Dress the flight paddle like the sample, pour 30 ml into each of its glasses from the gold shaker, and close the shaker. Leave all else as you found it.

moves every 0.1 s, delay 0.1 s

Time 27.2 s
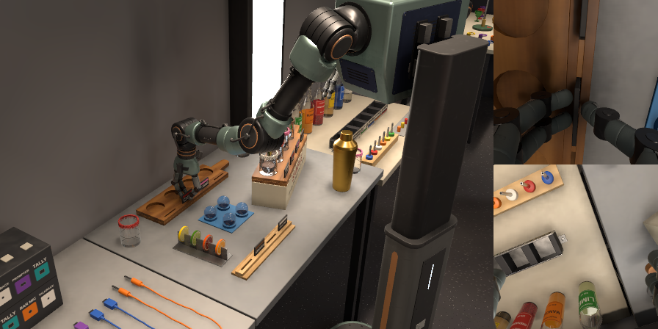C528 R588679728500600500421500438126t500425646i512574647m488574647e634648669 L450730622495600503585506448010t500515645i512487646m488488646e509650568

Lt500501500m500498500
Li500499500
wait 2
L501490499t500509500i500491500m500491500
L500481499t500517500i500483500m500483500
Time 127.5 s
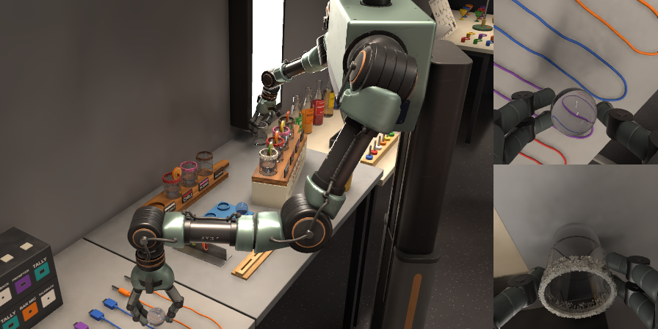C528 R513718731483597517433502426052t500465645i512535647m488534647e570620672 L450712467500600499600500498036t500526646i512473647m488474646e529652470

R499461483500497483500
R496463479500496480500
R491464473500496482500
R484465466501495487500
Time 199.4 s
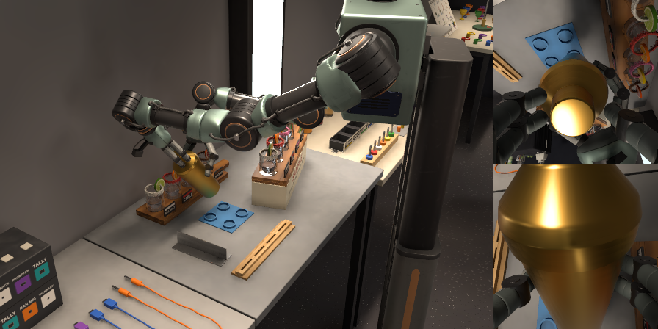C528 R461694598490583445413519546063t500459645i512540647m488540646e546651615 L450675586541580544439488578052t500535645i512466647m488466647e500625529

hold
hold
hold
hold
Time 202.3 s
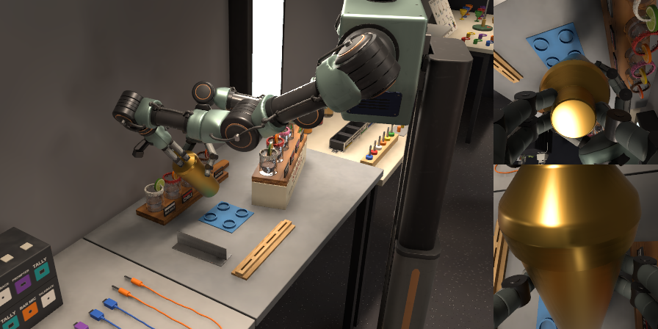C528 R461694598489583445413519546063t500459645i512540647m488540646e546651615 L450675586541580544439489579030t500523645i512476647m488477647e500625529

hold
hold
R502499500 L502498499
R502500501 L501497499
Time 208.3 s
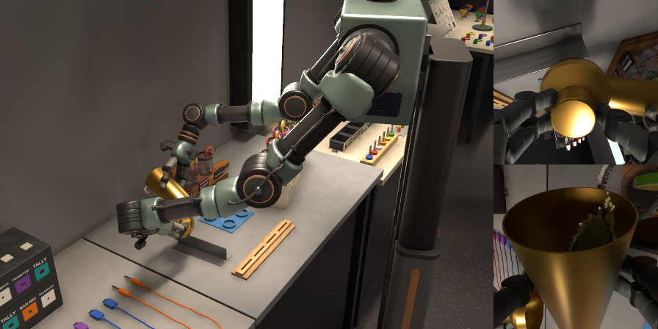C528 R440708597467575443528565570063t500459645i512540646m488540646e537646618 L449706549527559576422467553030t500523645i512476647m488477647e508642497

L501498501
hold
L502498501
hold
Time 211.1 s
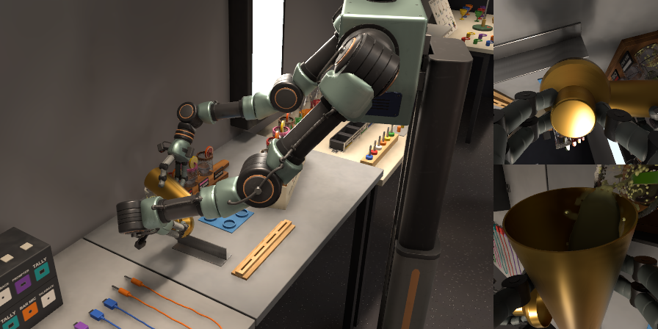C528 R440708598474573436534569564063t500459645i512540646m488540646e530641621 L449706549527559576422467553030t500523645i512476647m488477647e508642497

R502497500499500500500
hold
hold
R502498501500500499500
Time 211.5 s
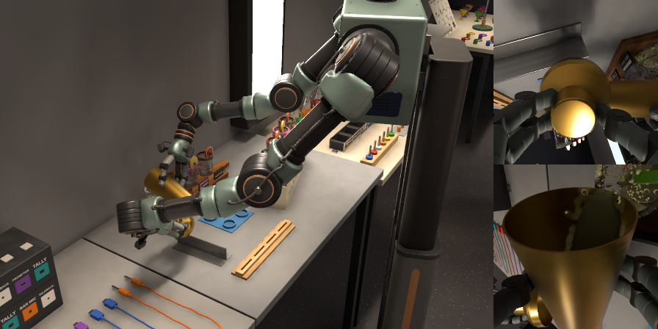C528 R440707598474572436534569564063t500459645i512540646m488540646e530641621 L449706549527559576422467553030t500523645i512476647m488477647e508642497

hold
R501497500
hold
R502497500499500500500
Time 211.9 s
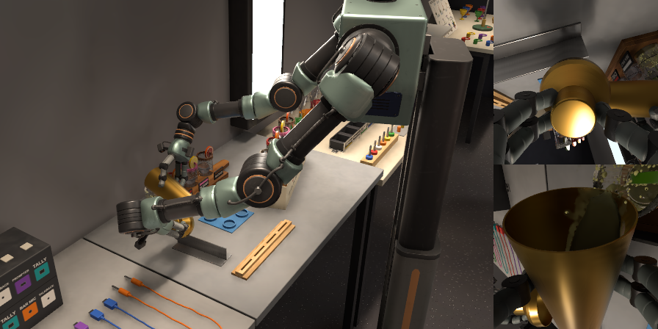C528 R440708598474573436535569564063t500459645i512540646m488540646e530640622 L449706549527559576422467553030t500523645i512476647m488477647e508642497

hold
hold
hold
hold
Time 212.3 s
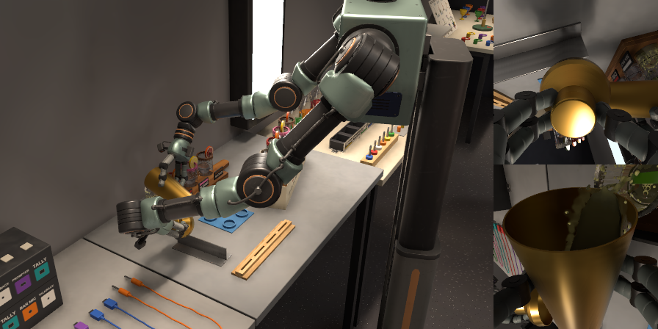C528 R440707598474572436535569563063t500459645i512540646m488540646e530640622 L449706549527559576422467553030t500523645i512476647m488477647e508642497

R501497500
hold
hold
R502498500499500499500
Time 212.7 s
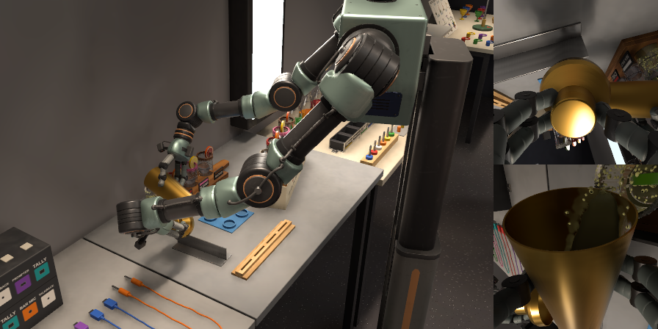C528 R439707598474572436535569563063t500459645i512540646m488540646e529640622 L449706549527559576422467553030t500523645i512476647m488477647e508642497

hold
R502498500500500500500
hold
hold
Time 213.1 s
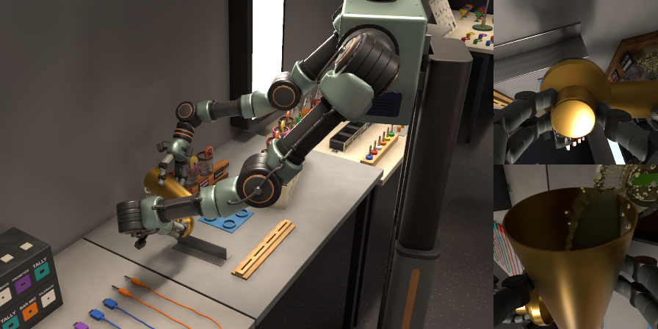C528 R439707598475572435535569563063t500459645i512540646m488540646e529640622 L449706549527559576422467553030t500523645i512476647m488477647e508642497

hold
hold
hold
R503497501
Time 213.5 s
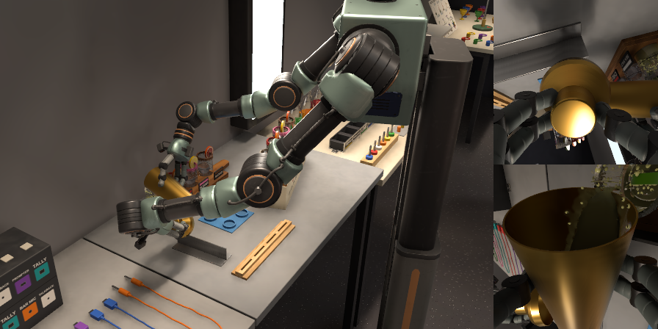C528 R439707598475572435535569563063t500459645i512540646m488540646e529640622 L449706549527559576422467553030t500523645i512476647m488477647e508642497

hold
hold
hold
hold
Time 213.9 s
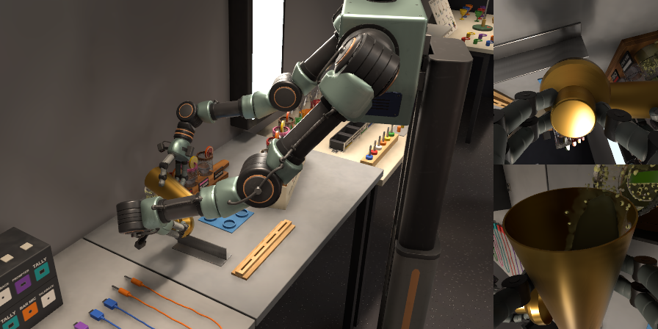C528 R440707598475572435535569563063t500459645i512540646m488540646e530640622 L449706549527559576422467553030t500523645i512476647m488477647e508642497

hold
hold
R502500499502500503500
R503502498505500506500
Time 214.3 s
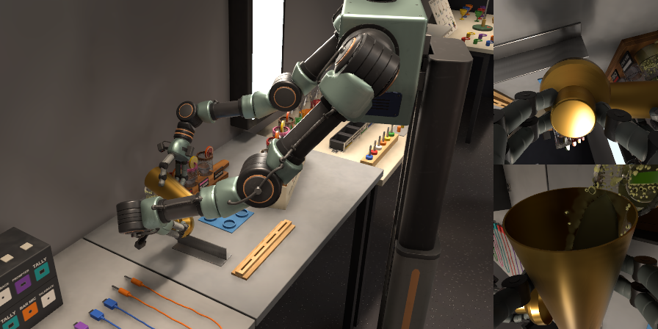C528 R440707598475572435535569563063t500459645i512540646m488540646e530640622 L449706549527559576422467553030t500523645i512476647m488477647e508642497

R505503497507500508500
R505501497508500508500
R504499498505500505500
hold
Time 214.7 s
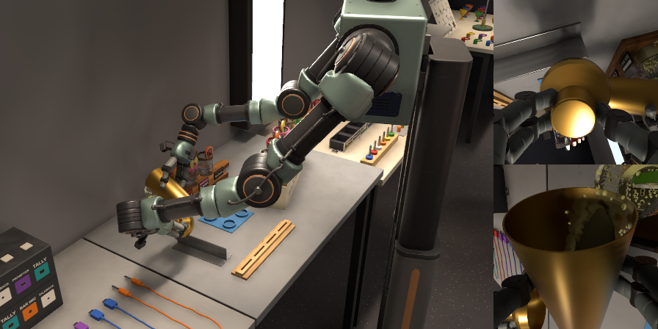C528 R440709598467575442529566570063t500459645i512540646m488540646e536646618 L449706549527559576422467553030t500523645i512476647m488477647e508642497

R500498501500500501500
hold
hold
hold
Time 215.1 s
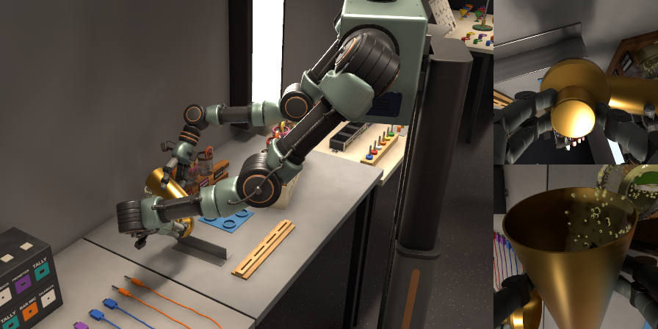C528 R440709598466575444527565571063t500459645i512540646m488540646e537647618 L449706549527559576422467553030t500523645i512476647m488477647e508642497

hold
hold
R505494504500501500500 L508498509499500497500
R507491508500503500500 L515497518498500495500
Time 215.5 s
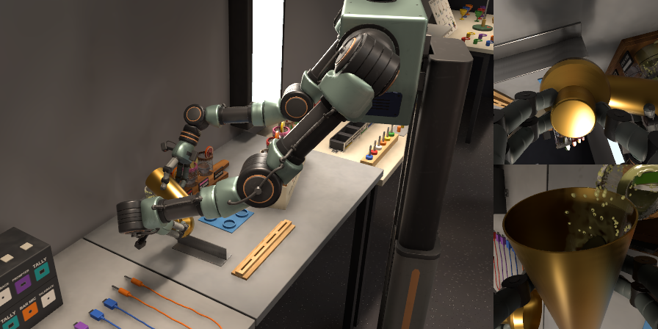C528 R440709597466575444527565571063t500459645i512540646m488540646e538647618 L449706549527559576422467553030t500523645i512476647m488477647e508642497

R511491515500505500500 L522496528497500492500
R514493520499506500500 L524496531497501491500
R516495523499506499500 L521496527498501493500
R516497524498507499500 L516497520499500495500
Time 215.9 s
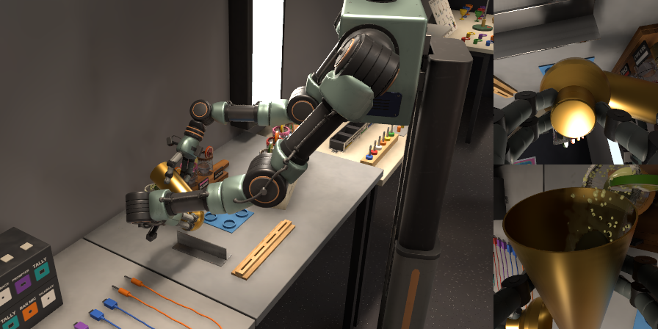C528 R445706604462575446532565568063t500459645i512540646m488540646e546651621 L457706560534559573419479555030t500523645i512476647m488477647e513645505

R513499521498507498500 L508498509499500497500
R511501517498506498500 L504499502
R507502511497503498500
R505503508497502498500 L501499499
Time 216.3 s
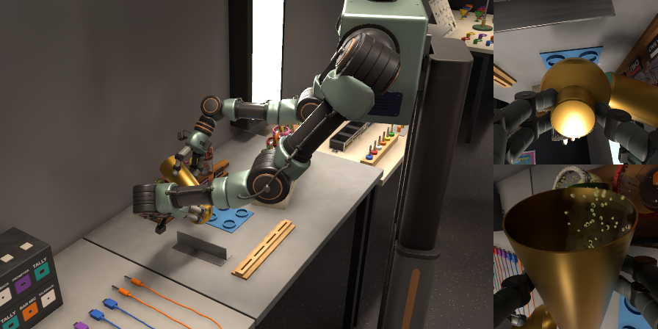C528 R449706613459575448540566564063t500459645i512540646m488540646e551653625 L460705564536558573418483555030t500523645i512476647m488477647e513646506

R503501504
hold
hold
hold
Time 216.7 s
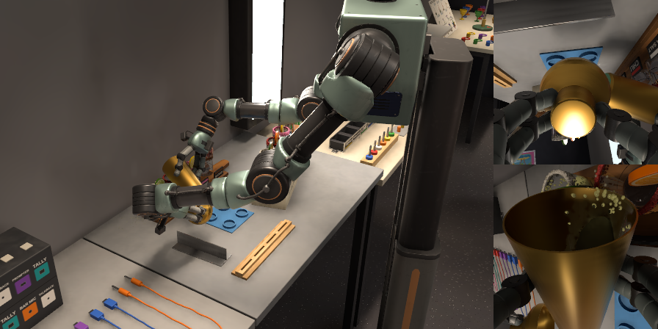C528 R450708614459574447541567562063t500459645i512540646m488540646e551653626 L460705564536558573418483555030t500523645i512476647m488477647e513646506

hold
hold
R501499499 L502499499
R500499499
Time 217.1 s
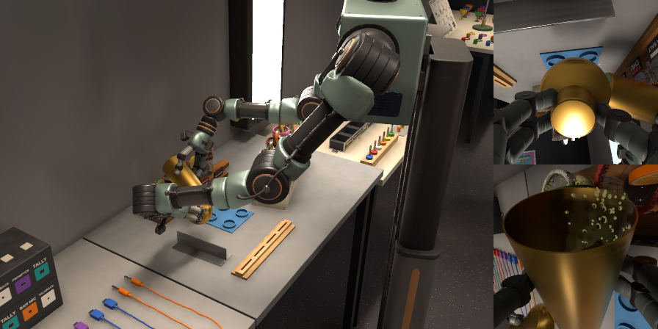C528 R450707614459574447541567562063t500459645i512540646m488540646e551653626 L460705564536558573418483555030t500523645i512476647m488477647e513646506

hold
L501499499
hold
hold
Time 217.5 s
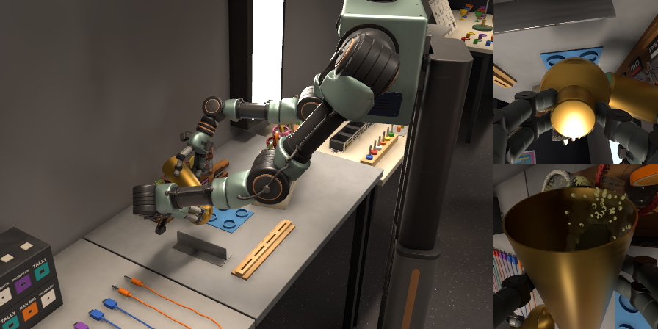C528 R450708614459574447541567562063t500459645i512540646m488540646e551652626 L460705564536558573418483555030t500523645i512476647m488477647e513646506

hold
hold
hold
hold
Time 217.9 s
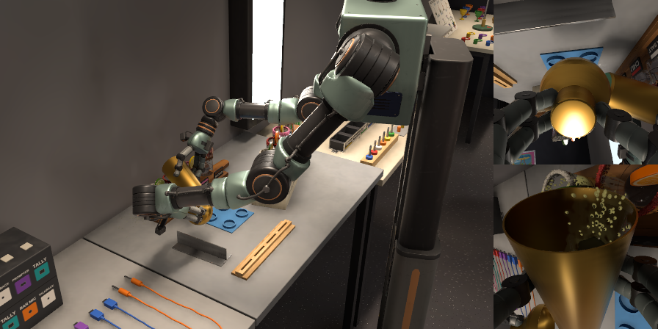C528 R450708614459574447541567562063t500459645i512540646m488540646e551653626 L460705564536558573418483555030t500523645i512476647m488477647e513646506

hold
hold
R502498500499501499500
R502499500
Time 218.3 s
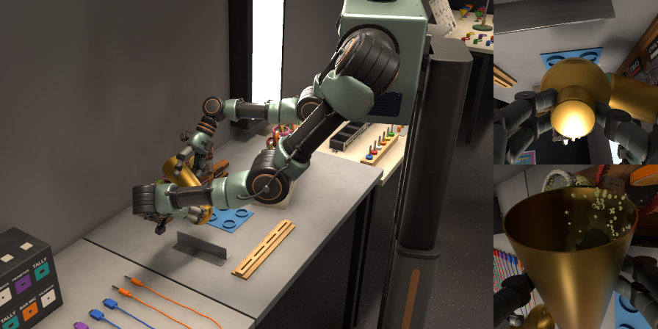C528 R450708614459574447541567562063t500459645i512540646m488540646e551653626 L460705564536558573418483555030t500523645i512476647m488477647e513646506

R501499500498500499500
R501499500498500499500
R501498500498500498500
R501498500497500498500
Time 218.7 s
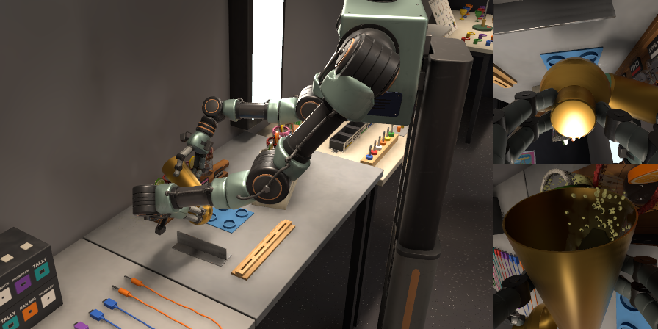C528 R450708614460574445543567560063t500459645i512540646m488540646e550652627 L460705564536558573418483555030t500523645i512476647m488477647e513646506

R500497501497500498500
R501497501497500498500
R501496500497500498500
R501496500497500498500
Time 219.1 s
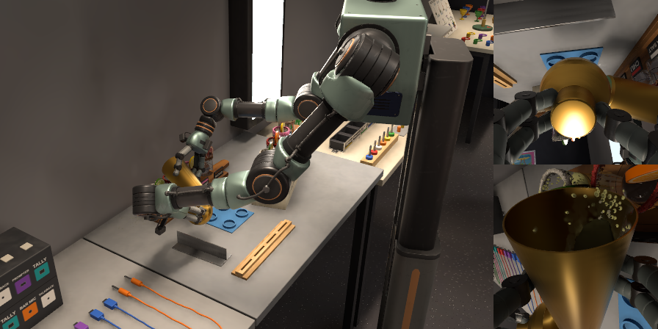C528 R450708614462573443545569557063t500459645i512540646m488540646e548651628 L460705564536558573418483555030t500523645i512476647m488477647e513646506

R501496500498500498500
R501497500498500498500
R501498500
hold
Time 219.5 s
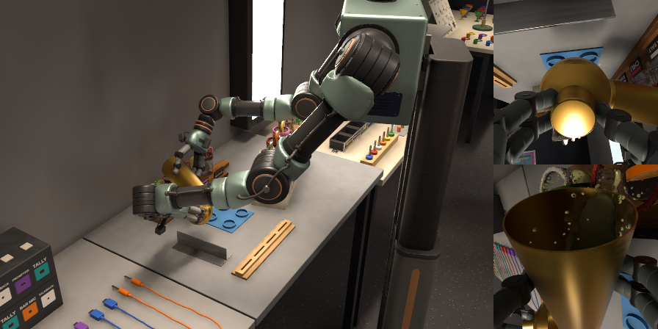C528 R450707614464572441547569555063t500459645i512540646m488540646e547650629 L460705564536558573418483555030t500523645i512476647m488477647e513646506

hold
hold
hold
hold
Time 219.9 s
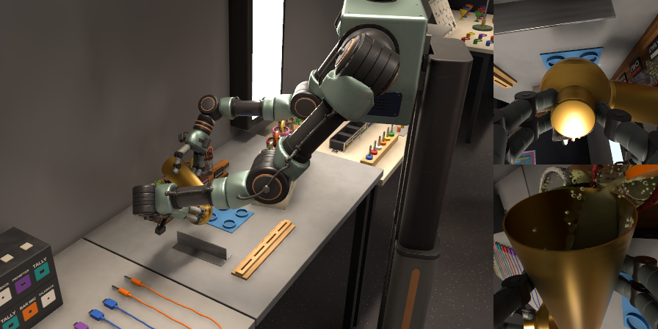C528 R449707615465572440547569555063t500459645i512540646m488540646e546650629 L460705564536558573418483555030t500523645i512476647m488477647e513646506

hold
R501497500
R501497500499500500500
hold
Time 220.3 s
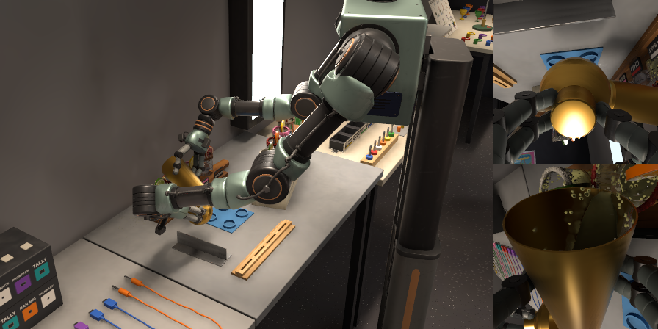C528 R449707615465572440547569555063t500459645i512540646m488540646e546650629 L460705564536558573418483555030t500523645i512476647m488477647e513646506

hold
hold
hold
hold
